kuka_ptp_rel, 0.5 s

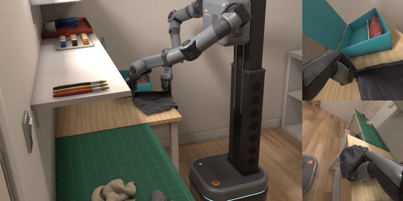R joints 27 74 -83 129 22 -31 29, 348 -139 837, -5 -8 -100, 52 85 -9, 0, tips 13 43 124, 24 47 124, 6 51 125, -13 47 121. L joints 60 10 -78 59 73 -35 -13, 583 -145 841, -1 -1 -100, -35 94 0, 0, tips 18 -43 121, 24 -56 124, 6 -53 123, -13 -52 121. Torso joints 757. Base. Camera 970 1757 1581, -24 -90 -38, -96 28 -6

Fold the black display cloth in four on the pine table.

R: PTP_REL {A1 -0.26, A2 2.66, A3 1.48, A4 2.95, A5 -1.50, A6 -1.57, A7 1.11}
L: PTP_REL {A1 1.07, A2 0.20, A3 1.00, A4 1.37, A5 -0.37, A6 -0.68, A7 1.27}
